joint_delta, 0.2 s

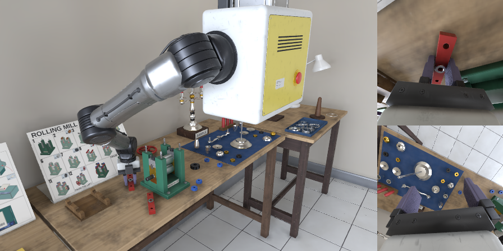R joints -42 121 12 125 96 -71 12, 327 -422 320, -31 -21 -93, -57 82 0, 94. L joints 59 20 -103 67 69 -58 -157, 520 124 16, 0 0 -100, -54 -84 0, 26. Torso joints 487. Base. Camera -376 710 625, 64 -70 -32, -74 -67 -2

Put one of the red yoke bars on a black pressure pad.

L500500500500500500500474 B500500500
